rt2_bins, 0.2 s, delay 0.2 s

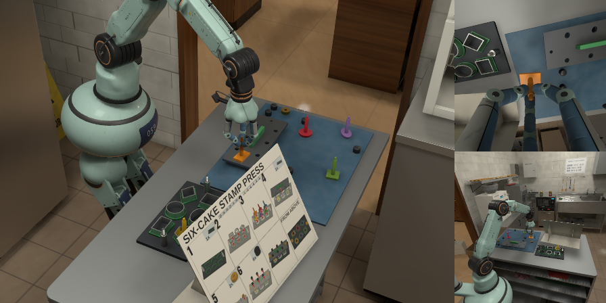R 486 -249 166, 4 2 -100, 76 65 4, 6, tips 0 -11 145, 11 6 146, -9 4 145. Base. Camera 859 -1611 1211, -23 76 -61, 95 31 2

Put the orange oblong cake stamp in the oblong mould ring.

0 110 95 123 127 127 134 255 128 128 128 128 128 128 128 128 128 128 128 128
